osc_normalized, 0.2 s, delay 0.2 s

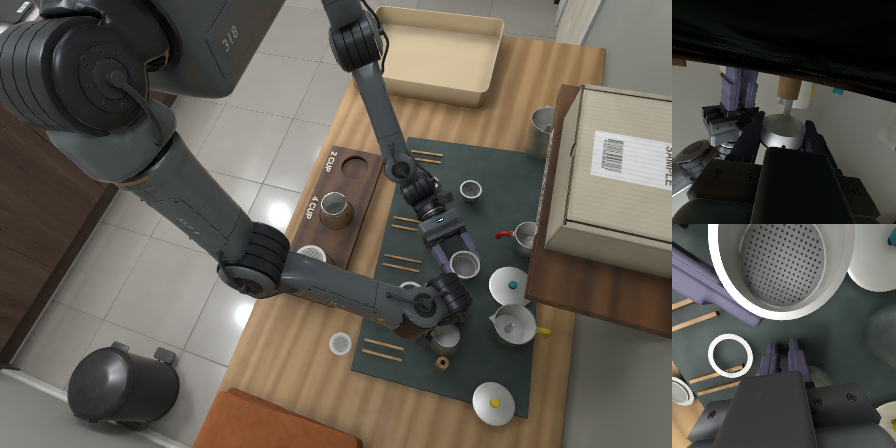R 442 -161 24, 1 17 -98, 100 -6 0, 16. L 460 -73 84, 68 -73 -7, 73 68 0, 56. Base. Camera 412 -432 970, -26 38 -89, 93 34 -13

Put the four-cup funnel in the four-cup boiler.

[0.000, 0.000, 0.000, 0.000, 0.000, 0.000, 0.64, 0.000, 0.000, 0.003, 0.000, 0.000, 0.000, 0.01, 0.000, 0.000, 0.000]
